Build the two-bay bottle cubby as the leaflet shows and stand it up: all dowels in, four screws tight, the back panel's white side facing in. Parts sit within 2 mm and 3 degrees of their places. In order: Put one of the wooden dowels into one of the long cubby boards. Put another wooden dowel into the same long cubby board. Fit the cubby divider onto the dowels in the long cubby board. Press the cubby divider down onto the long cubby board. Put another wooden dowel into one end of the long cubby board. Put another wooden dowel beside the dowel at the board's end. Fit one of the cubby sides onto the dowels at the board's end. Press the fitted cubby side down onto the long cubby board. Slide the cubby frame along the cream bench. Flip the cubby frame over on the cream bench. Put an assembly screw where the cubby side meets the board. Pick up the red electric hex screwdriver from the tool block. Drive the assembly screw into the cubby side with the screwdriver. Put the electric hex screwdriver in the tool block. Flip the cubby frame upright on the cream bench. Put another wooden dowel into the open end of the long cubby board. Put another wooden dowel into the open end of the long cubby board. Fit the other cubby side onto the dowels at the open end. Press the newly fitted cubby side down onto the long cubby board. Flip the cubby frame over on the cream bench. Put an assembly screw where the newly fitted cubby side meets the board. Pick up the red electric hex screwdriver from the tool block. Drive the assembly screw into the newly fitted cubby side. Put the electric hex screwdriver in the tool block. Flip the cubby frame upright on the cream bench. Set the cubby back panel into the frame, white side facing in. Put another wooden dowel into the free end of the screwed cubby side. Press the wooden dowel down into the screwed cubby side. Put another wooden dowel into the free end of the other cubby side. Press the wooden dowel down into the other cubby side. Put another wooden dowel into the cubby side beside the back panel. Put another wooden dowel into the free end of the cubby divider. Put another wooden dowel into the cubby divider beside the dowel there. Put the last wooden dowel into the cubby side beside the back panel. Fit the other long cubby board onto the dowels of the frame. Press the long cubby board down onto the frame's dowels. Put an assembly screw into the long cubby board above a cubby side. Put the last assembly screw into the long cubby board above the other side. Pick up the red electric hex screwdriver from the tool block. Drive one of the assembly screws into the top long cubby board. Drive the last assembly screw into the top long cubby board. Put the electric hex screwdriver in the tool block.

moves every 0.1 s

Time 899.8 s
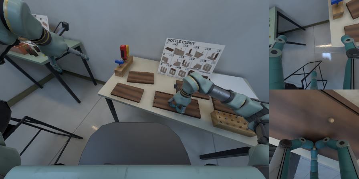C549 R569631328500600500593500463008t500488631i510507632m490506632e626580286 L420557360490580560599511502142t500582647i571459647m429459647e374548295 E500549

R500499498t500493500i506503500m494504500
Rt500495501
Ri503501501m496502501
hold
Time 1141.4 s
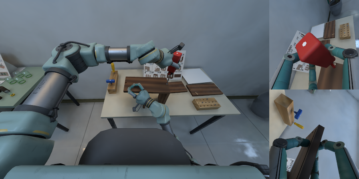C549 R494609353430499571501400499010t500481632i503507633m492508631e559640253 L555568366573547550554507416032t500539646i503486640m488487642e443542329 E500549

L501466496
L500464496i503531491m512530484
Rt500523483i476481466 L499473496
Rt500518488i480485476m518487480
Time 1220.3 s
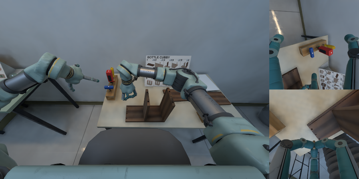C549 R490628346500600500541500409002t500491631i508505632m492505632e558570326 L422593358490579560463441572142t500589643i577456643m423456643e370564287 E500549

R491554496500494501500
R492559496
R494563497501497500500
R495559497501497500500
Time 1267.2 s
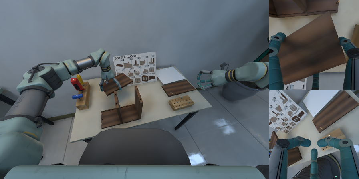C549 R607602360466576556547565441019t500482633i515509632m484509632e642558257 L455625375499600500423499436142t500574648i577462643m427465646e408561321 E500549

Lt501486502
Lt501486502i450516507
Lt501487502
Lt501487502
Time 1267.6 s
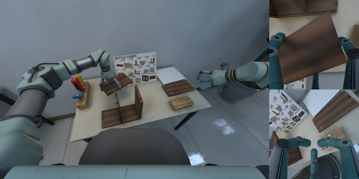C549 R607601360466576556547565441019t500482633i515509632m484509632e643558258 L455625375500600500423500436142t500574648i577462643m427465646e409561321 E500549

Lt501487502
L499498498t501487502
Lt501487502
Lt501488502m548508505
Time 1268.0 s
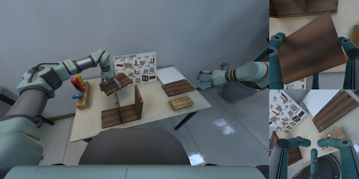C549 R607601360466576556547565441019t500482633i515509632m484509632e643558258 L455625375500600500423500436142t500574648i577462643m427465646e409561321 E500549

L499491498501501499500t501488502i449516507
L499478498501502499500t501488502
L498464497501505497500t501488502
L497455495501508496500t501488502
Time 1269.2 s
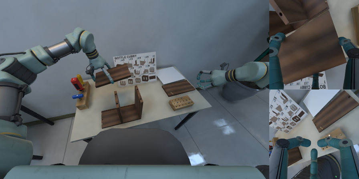C549 R607601360466576556547565441019t500482633i515509632m484509632e643558258 L453596369519598505404519478142t500573648i577462643m427464646e395548314 E500549

L494481486509524490500t501490502
L494483485509525490500t501490502
L493485485510526490500t501490502i447515507
L493487484511526490500t501490502
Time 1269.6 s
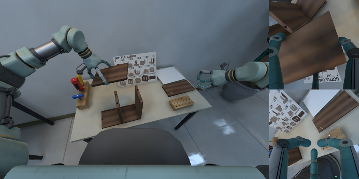C549 R607601360466576556547565441019t500482633i515509632m484509632e643558258 L451591365530595508405530507142t500574648i577462643m427464646e388548309 E500549

L493489485512526490500t501490502m548507505
L493491485513525491500t501490502
L493492486513524491500t501490502
L494493485514523491500t501491502
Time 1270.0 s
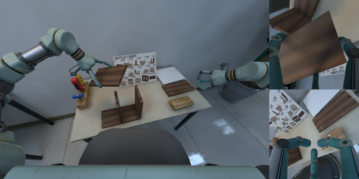C549 R607601360466576556547565441019t500482633i515509632m484509632e643558258 L450589361542590511414536536142t500574648i577462643m427464646e381551303 E500549

L494494485515524491500t501491502
L493495484516524491500t501491502
L493496484517524491500t501491502
L493497484517522492500t502491501i446515506
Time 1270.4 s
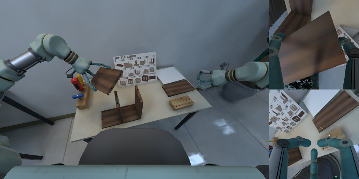C549 R607601360466576556547565441019t500482633i515509632m484509632e643558258 L448588356553583514430534563142t500574648i577462643m427464646e374554296 E500549

L494498485518521492500t502491501m549507504
L494499485519521492500t502491501
L494500485520522492500t502491502
L494501484520522492500t502492502
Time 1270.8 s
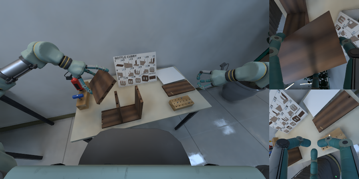C549 R607601360466576556547565441019t500482633i515509632m484509632e643558258 L447588352564575516450524584142t500574647i577462643m427464646e369558288 E500549

L494501484521520493500t502492502
L494502485521519493500t502492502i445515506
L494502485521518493500t502492502m549506504
L494504485523518493500t502492501
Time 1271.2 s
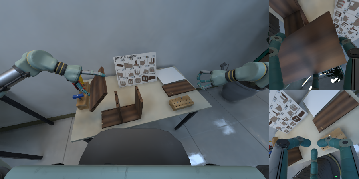C549 R607601360466576556547565441019t500482633i515509632m484509632e643558258 L446589348573566518471506595142t500574648i577462643m427464646e365561280 E500549

L494505484524518493500t502492501
L493505485524517494500t502492501
L494505485524516494500t502493502
L494506485524515494500t502493502i444514506
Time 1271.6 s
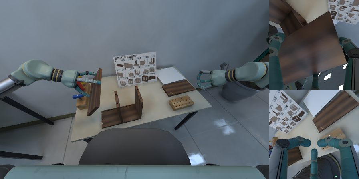C549 R607601360466576556547565441019t500482633i515509632m484509632e643558258 L444591344581556520488481598142t500574647i577462643m427464646e362564272 E500549

L495507485525514494500t502493502
L494508485526514494500t502493502
L494509485527513494500t502493501
L494509485526512494500t502493501
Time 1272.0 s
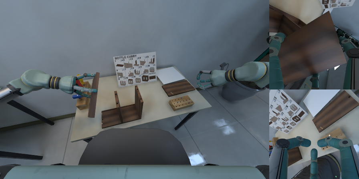C549 R607601360466576556547565441019t500482633i515509632m484509632e643558258 L443593339587544522500455589142t500573648i577461643m427464646e359565264 E500549

L495510485526511495500t502493501
L495510486526510495500t502494502i443514506
L495511486526509495500t502494502
L495513486527508495500t502494502
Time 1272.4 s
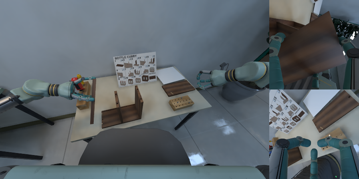C549 R607601360466576556547565441019t500482633i515509632m484509632e643558258 L441597335592532523506432573142t500573648i577461643m427463646e358567259 E500549

L495514485528508495500t502494501
L495515485529507495500t502494501
L495516485528506495500t502494501e501511491
L496517486527505495500t502495501i443514506
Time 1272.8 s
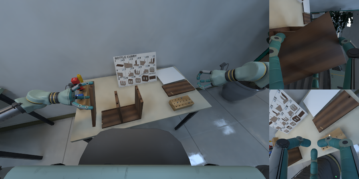C549 R607601360466576556547565441019t500482633i515509632m484509632e643558259 L440602331595520524506413548142t500573648i577461643m427463645e358570255 E500549

L496518486527504496500t502495501
L496520487526504496500t502495501
L496522487526503496500t502495501
L496526487525502496500t502495501i443515506
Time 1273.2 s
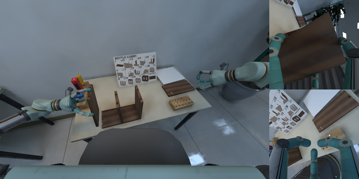C549 R607602360466576556547565441019t500482633i515509632m484509632e643558259 L438608328597508524503402521142t500573648i576460643m426463645e359576252 E500549

L497529488522501496500t502495501
L497531491518501497500t502496501
L499528493513500498500t502496501
L499518496508500499500t502496501
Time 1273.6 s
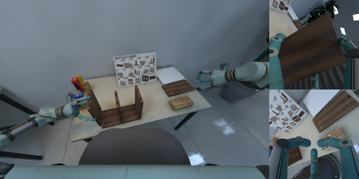C549 R607602360466576556547565441019t500482633i515509632m484509632e643558259 L438618325597500524500400502142t500573648i576460644m426463645e362586250 E500549

Lt502496500i442515505
Lt502496500
Lt502496501
Lt502496501
Lt502496501
L501500499500501500500t502496501
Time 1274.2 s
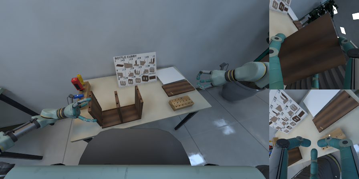C549 R607602360466576556547565441019t500482633i515509632m484509632e643558259 L437619325597499524499400500142t500573648i576460644m426463645e363588250 E500549

L501502500499502500500t502496501m551507505
L502504501499503500500t502496501
Lt502496501
Lt502497501
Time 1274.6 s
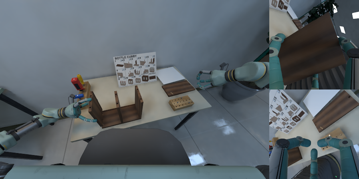C549 R607602360466576556547565441019t500482633i515509632m484509632e643558259 L438621325598500522499400501142t500573648i576460644m426462645e364589251 E500549

Lt502497501
Lt502497500m551508505
Lt502497500
Lt502497500
L500499499500500499500t502497501
L500501499500500498500t502497501
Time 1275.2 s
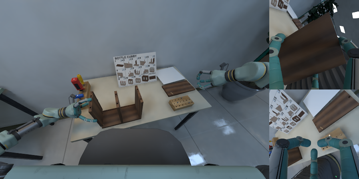C549 R607602360466576556547565441019t500482633i515509632m484509632e643558259 L438621325598499521499400501142t500573647i576460644m426462645e364589252 E500549

L499504499t502497501
L499506499t502497501
L499507499t502497501
L500507499t502497501
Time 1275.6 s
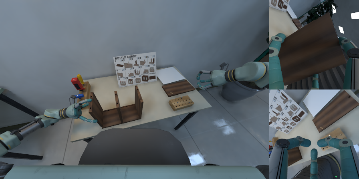C549 R607602360466576556547565441019t500482633i515509632m484509632e643558259 L438623325598498521498400501142t500574648i576461644m426463645e365591252 E500549

L500507499t502497501i443514505m552508505
L501506499500500500500t502496501
Lt502496501
Lt502496501
Lt502496501
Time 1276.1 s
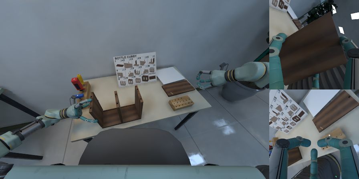C549 R607602361466576556547565441019t500482633i515509632m484509632e643558259 L438624326598498522498400501142t500576647i575463645m425465645e366592252 E500549

Lt502495501
Lt502495501
Lt501497501i469512507m530509507
L500502498t500499500i497501501m503500501
L500501498t500501500i501499500m499499500
Lt500501501i502497500m498496500
Lt500503500i502496500m498496499
